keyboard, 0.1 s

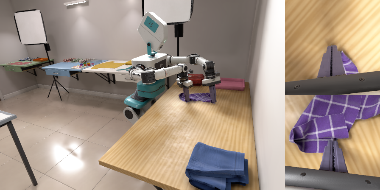R 301 569 1236, 19 98 9, 44 0 -90, 2. L 481 568 1175, 11 96 -26, -93 0 -38, 2. Base. Camera 1369, -3 38 92, 100 8 0

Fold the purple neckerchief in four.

R> r14 s1 l1 x1 L> d2 r14 w1 q2
